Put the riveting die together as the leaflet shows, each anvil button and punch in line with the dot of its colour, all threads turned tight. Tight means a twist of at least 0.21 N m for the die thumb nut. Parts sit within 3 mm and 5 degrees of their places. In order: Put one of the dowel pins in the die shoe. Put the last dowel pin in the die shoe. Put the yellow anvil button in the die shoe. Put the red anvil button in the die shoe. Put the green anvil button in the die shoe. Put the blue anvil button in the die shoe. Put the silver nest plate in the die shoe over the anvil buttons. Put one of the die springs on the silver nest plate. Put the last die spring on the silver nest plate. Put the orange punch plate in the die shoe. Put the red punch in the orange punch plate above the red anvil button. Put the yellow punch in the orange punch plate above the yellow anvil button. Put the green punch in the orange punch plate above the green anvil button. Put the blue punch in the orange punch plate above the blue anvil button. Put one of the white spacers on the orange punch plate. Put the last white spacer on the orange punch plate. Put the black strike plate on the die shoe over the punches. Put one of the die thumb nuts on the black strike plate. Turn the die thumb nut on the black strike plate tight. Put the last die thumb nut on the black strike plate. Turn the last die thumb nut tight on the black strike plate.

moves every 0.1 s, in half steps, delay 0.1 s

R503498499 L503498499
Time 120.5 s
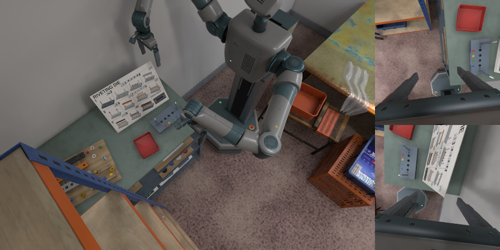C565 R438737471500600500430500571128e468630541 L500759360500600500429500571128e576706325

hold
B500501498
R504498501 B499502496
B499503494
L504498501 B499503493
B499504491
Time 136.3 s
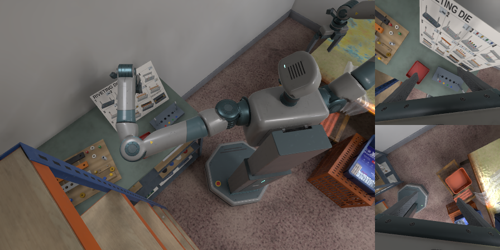C565 R685737480500600500599500515128e724630415 L417745397490600502515500599128e441699316

L390490397500468506500e530468445
L392490395500468506500e526478455
L395490391500468506500e522488463
L397490389500468504500
L401492386500468504500
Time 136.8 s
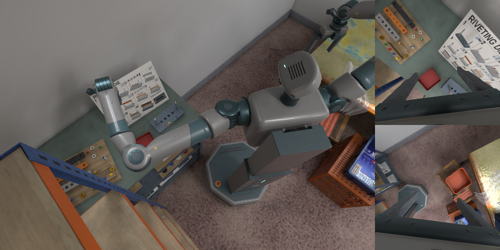C565 R685737480500600500599500515128e724630415 L395743377488599499493500600128e446695306

L403492384500468504500
L407492380498468506500
L411492378498468506500
L415492374498468506500
L420492372498468504500e506496494
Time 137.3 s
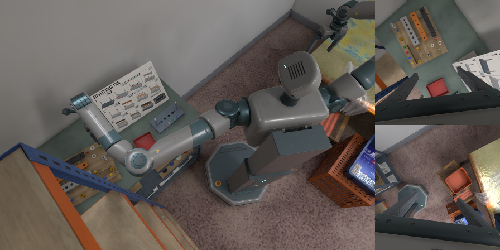C565 R685737480500600500599500515128e724630416 L377742355487599496473500596128e448693303

L424496371498470504500e500500500
L428500369498470504500
L436512371498472504500
L443522379498474504500
L460530406498480504500
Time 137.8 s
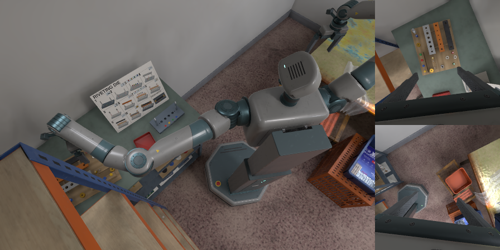C565 R685737480500600500599500515128e724630416 L361744327486599493452500588128e448693303

L475532437498486504500
L487526467
hold
hold
hold
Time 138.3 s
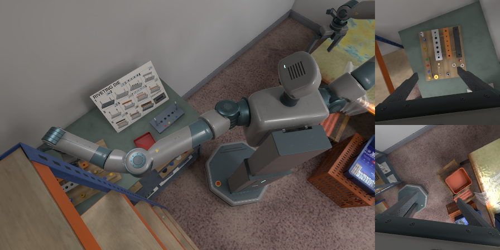C565 R685737480500600500599500515128e724630416 L357748319486599491447500585128e448694303

hold
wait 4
L504494498
hold
hold
hold
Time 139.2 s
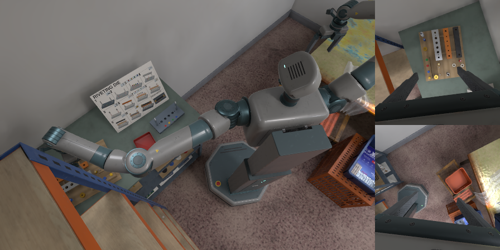C565 R685737480500600500599500515128e724630416 L357748319485598491447500585128e448694303

L504498498
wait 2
L510510504502498498460
L516526509504498496460
L525556515504496492460
L531584517506494490460
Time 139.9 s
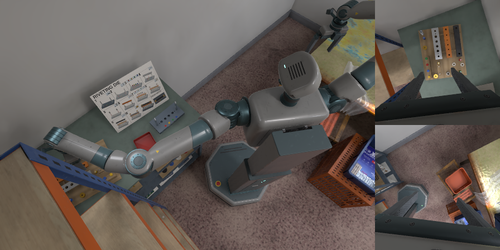C565 R685737480500600500599500515128e724630416 L359752320487599492446500584083e449696302

L535606522507494488460
L537618524509494488466
L537622524509494488500
L537622522509492488500
L533618519508494490500
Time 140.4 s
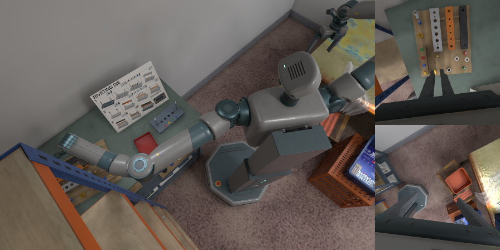C565 R685737480500600500599500515128e724630416 L365773324495600496443500582018e449703300

L529610517508494490500
L523588513
L516564509
L510534504502498498500
hold
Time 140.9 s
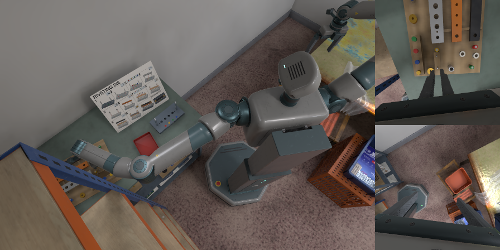C565 R685737480500600500599500515128e724630416 L370793328500600500440500580018e449712301

hold
hold
L502498498
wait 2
L502516498
L502534500
L502554500
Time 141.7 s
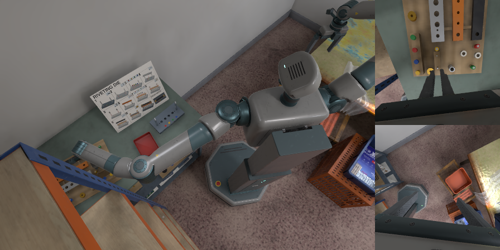C565 R685737480500600500599500515128e724630416 L370795328500600500440500580018e449713301

L502562502
L502556500500502502500e498532508
L504544500
L502524498
L504510498
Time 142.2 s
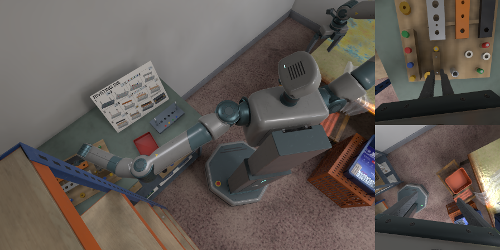C565 R685737480500600500599500515128e724630416 L370806328500600500440500580018e449718303

L502502498
hold
hold
hold
hold
L502496500500500500482
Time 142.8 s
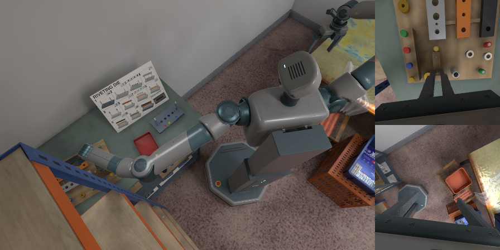C565 R685737480500600500599500515128e724630416 L370807328500600500440500580018e449719303

hold
hold
hold
L502488498
L502468498
L506440502
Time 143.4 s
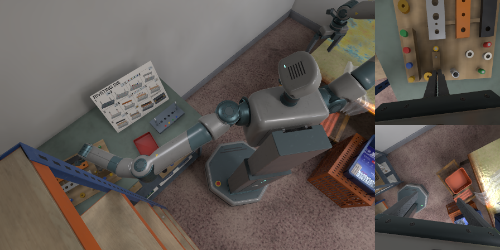C565 R685737480500600500599500515128e724630416 L370807328500600500440500580004e449719303

L514412509502498500500
L533400525
L558406549
L579424574500498500500
L594442588500496498500e521476469
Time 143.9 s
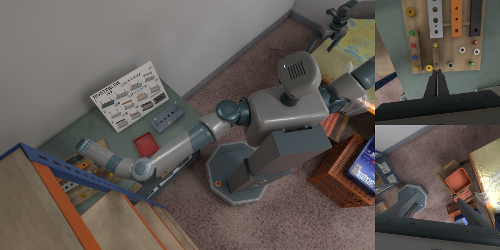C565 R685737480500600500599500515128e724630416 L374792332499600500440499580004e451712298

Re500500500 L602454595500496498500e517486477
L604462597500494498500e513494485
L606464597
L606468599502496498500
L608470599502496498500
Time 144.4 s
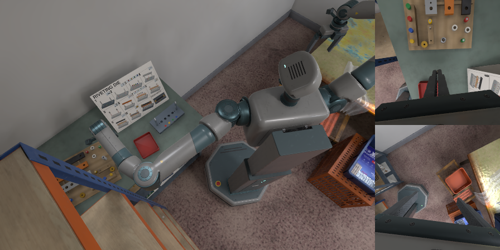C565 R685737480500600500599500515128e724629416 L395781352499600499437500578004e455708293

L608470599502496498500e487496515
L608470599502496498500e483498521
L606468599500496498500e477504529
L606468599500496498500
L606468599500496498500
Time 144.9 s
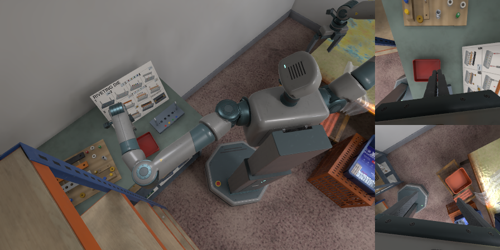C565 R685737480500600500599500515128e724630416 L414776370499600500435499576004e453707295

L606472599502496498500
L606474599502494498500e457496568
L604482595e457500576
L600494592500496498500e454502582
L585508578e461502574
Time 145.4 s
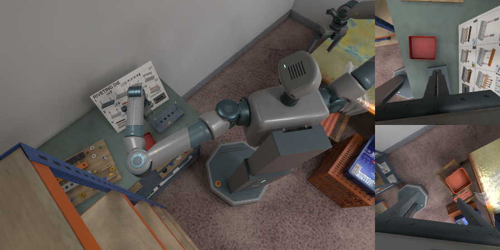C565 R685737480500600500599500515128e724630415 L436771392499600500432500574004e443706310

L562520557500498498500
L537522532502498498500
L519514513
L508506502
hold
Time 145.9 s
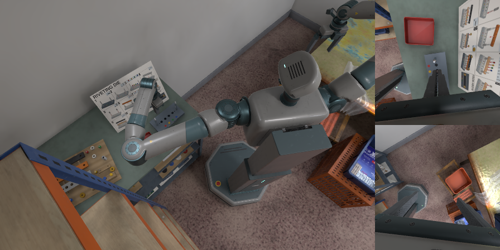C565 R685737480500600500599500515128e724630415 L446774402500600500431500573004e440706317

hold
hold
hold
hold
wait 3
L499514486
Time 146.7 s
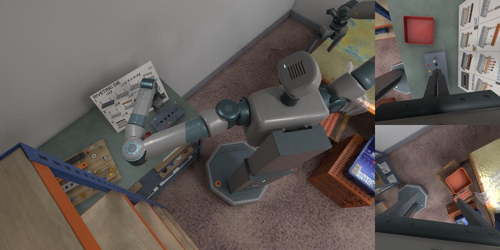C565 R685737480500600500599500515128e724630415 L446774402500600500431500573004e440706317

L495532474
L495564474
L497590482
Re500500502 L498606492500500502500e493504514
L500610496e493506522
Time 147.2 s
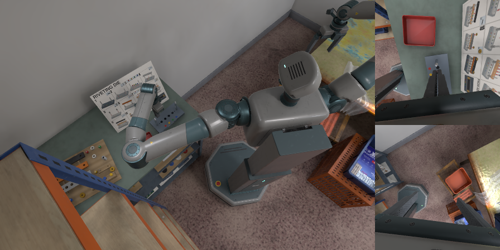C565 R685737480500600500599500515128e724630415 L445785399500600500431500573004e441705316

L502594498e489506522
Re500502500 L502572498e491504520
L502542496
hold
L502506498
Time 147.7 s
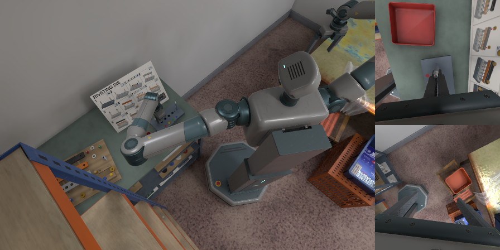C565 R685737480500600500599500515128e724631415 L445801399499600500431500573004e439706319

hold
hold
hold
hold
L502504500
L502510500500502498500
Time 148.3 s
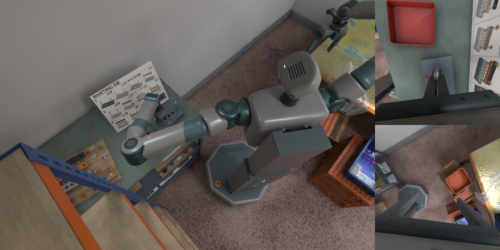C565 R685737480500600500599500515128e724631415 L445802399499600500431500573004e439706319

L500516500
L500518500
L500518498
L502518498
hold
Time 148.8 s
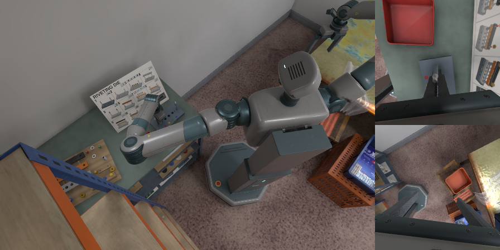C565 R685737480500600500599500515128e724631415 L445805399500600500432501573004e438706320

hold
hold
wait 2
L502500500500500500514
hold
hold
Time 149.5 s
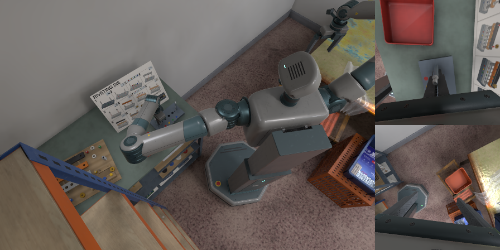C565 R685737480500600500599500515128e724631415 L445806399500600500432500573006e438706321

hold
L500488498
L500470498
L500440498
L502406498e511498474
L502380498e511500470
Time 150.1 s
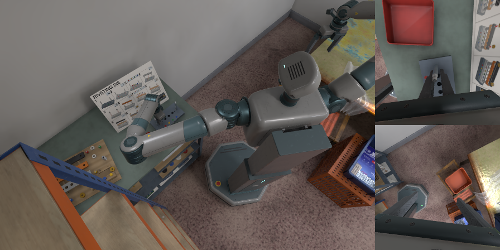C565 R685737480500600500599500515128e724631415 L445803399500600500432500573018e439706320

L500364498e511504472
L483374481500504500500e515502467
L454400454498512500500e524502451
L425436427498520500500e535500431
L406468410500526500500e541500428
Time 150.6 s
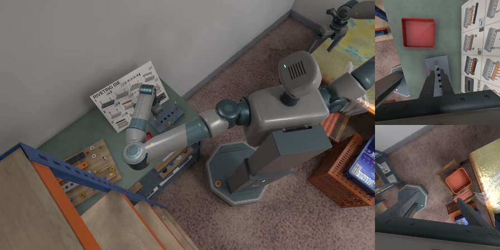C565 R685737480500600500599500515128e724630415 L443779397500600500433500575018e442706312

L398492401500528500500e543500432
L394506399500530500500e539500442
L394512399498530500500e534500449
L394514401498528502500e530500459
L394514401500528502500e523502469
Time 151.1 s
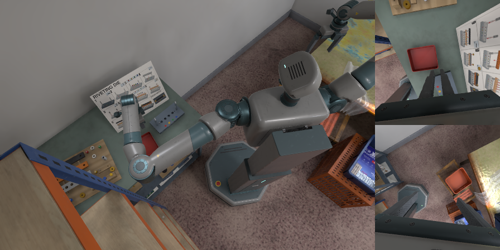C565 R685737480500600500599500515128e724630416 L420777376501600500451501587018e452706297

L394514399500528502500e519500475
L394516399500530502500e513502485
L394516399500530502500e509500488
L394514401500528502500e502504498
L394514401500528502500e496504506
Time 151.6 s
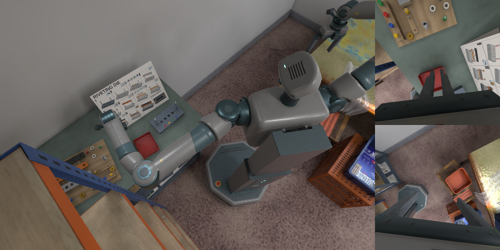C565 R685737480500600500599500515128e724630416 L401780359501600500467500595018e454707293

L394514401498528502500e491508514
L394514401498530502500
L394516401498530502500
L394520401500528502500
L398528405500528504500
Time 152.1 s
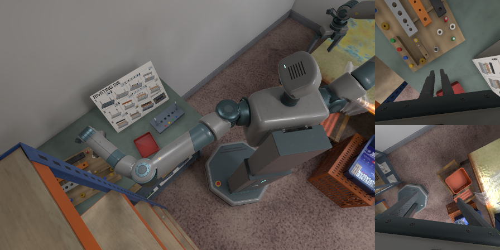C565 R685737480500600500599500515128e724630416 L379783339502600500487500599018e452708297

L406538412498526504500
L423542429498522504500
L446542450498514504500
L467532471498508504500
L485518487
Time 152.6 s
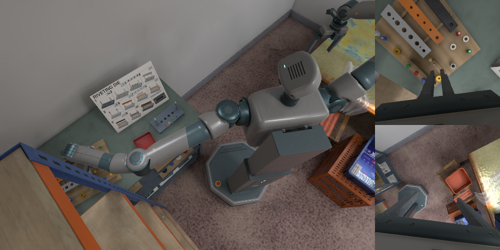C565 R685737480500600500599500515128e724630416 L362791322502600501504499600018e444712309

hold
L500500498
hold
hold
hold
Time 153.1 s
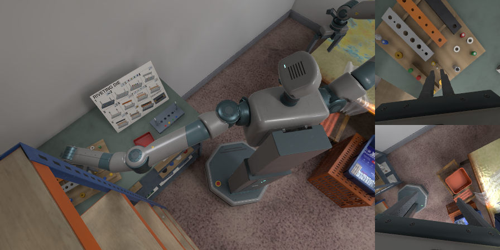C565 R685737480500600500599500515128e724630416 L360794321500600500505500600018e443713311

hold
L502514498
L502534498
L502554498
L502562498
L502556498
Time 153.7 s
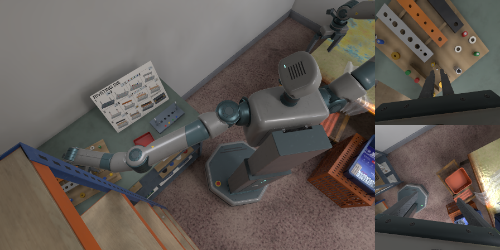C565 R685737480500600500599500515128e724630416 L360800321500600500505500600018e443715313

L504544498
L502526498
hold
hold
hold
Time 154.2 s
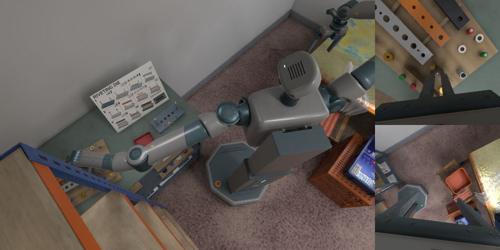C565 R685737480500600500599500515128e724630416 L360807321500600500505500600018e442720315

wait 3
L504496500500500500482
hold
hold
L502500498
L502488498
L502468498
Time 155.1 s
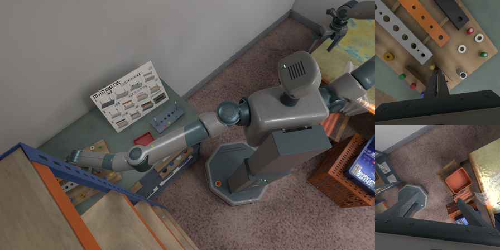C565 R685737480500600500599500515128e724630416 L360807321500600500505500600004e442720315

L510438504502504500500
L521410515502510500500
L543402532502522500500
L564412553500534500500
L581434570500544500500
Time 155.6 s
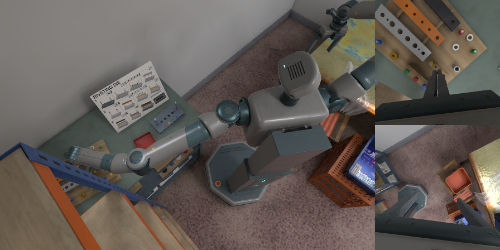C565 R685737480500600500599500515128e724630416 L362796323500600500510500600004e445714308

L591452580500550500500
L594466584502552498500e534488451
L596474584502552498500e526496463
L596478584502552496500
L596478584502554498500
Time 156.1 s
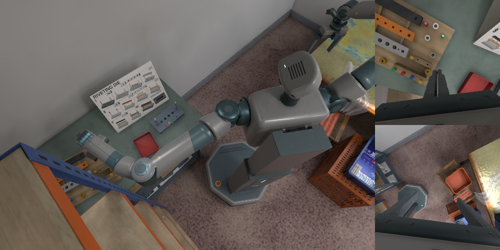C565 R685737480500600500599500515128e724630416 L379786338499600500541501591004e452708296

L596478582500554498500
L598478582500554498500
L598478584500552498500e500496500
L596480584502552498500e500500500
L596480584502552498500e494502508
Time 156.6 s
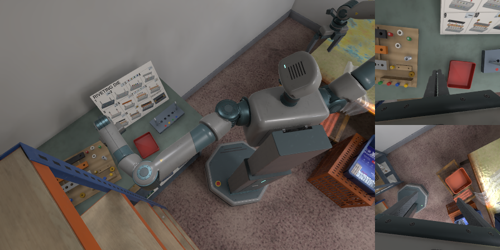C565 R685737480500600500599500515128e724630416 L399781357499600499574501567004e455706293

L596480584502554498500e489496512
L596480584500554498500e483498521
L596480584500552498500e479498525
L594478584500552498500e475500533
L594478582502552498500e470498539
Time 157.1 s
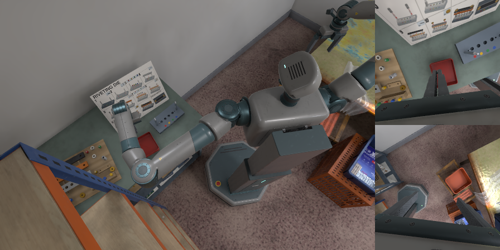C565 R685737480500600500599500515128e724630416 L418777374499600500593501536004e451705297

L594478582502552498500e468498547
L594480582502552498500e464500554
L594478582500552498500e459502562
L594478582500552498500
L594478582500552500500
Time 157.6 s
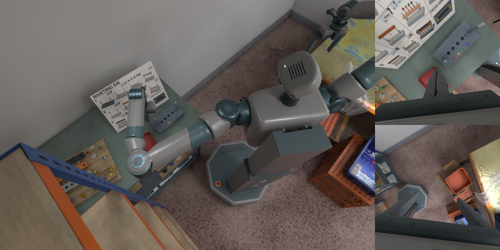C565 R685737480500600500599500515128e724630416 L435774389500600500600500504004e446705305

L594480582500552500500
L594484582500552500500
L594490582500552498500
L591508578500550498500
L583534572502546498500
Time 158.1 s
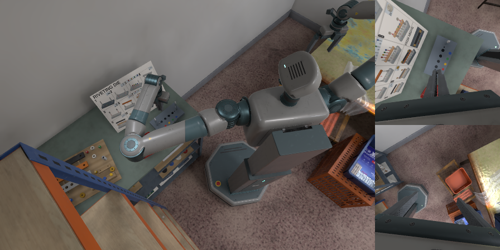C565 R685737480500600500599500515128e724630415 L453770407499600500595501468004e437704323

L566566555502536498500
L541596532
L521614515
L512622507502502500500
L514610509
